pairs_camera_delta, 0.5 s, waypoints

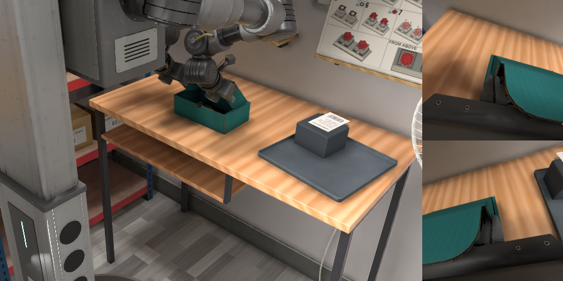R 60 -134 1547, 43 29 85, 77 37 -52, 2. L -90 -198 1645, 43 30 85, 80 32 -51, 2. Base. Camera 1584, 5 -86 -51

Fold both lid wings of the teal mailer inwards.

R: position x=+0 y=+4 z=+2 rotation rx=-1.0 ry=-0.8 rz=+0.6 grip=-2 | L: position x=+1 y=+1 z=+1 rotation rx=-0.7 ry=-0.3 rz=+0.8 grip=+10 | base forward=+0 left=+0 turn_left=+0.0
